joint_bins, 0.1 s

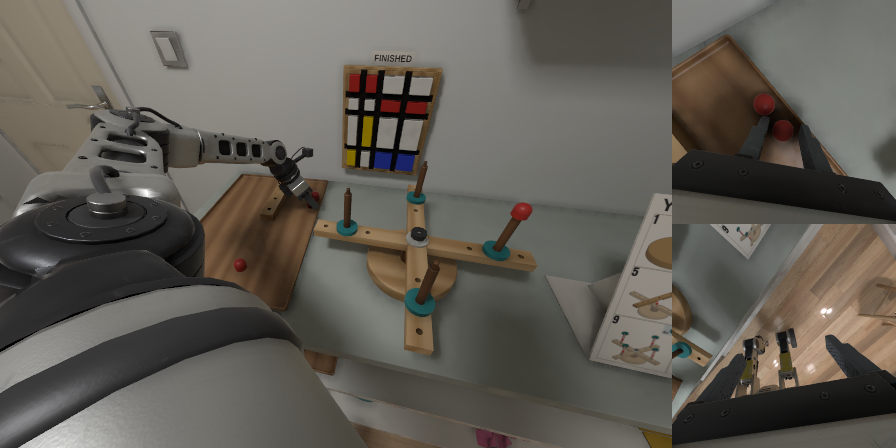R joints 116 49 -93 116 -68 97 -112, 363 -178 269, 0 0 -100, 0 -100 0, 110. L joints 69 85 -95 73 113 -41 145, 437 581 24, 46 -9 -88, -19 -98 0, 42. Torso joints 389. Base. Head 49 41. Camera 95 64 470, 49 57 -66, 76 -65 0

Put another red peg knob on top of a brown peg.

128 128 128 128 128 128 128 255 128 128 128 128 128 128 128 4 128 128 128 128 128 128
